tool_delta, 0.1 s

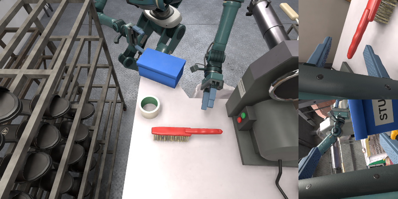R -63 614 753, 67 0 -75, -1 100 -1, 110. L 203 601 348, -24 36 -90, -6 92 39, 60. Camera 730, -4 84 54, 100 4 0

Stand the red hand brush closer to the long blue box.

R500500500500500500500 L483502508501502512500
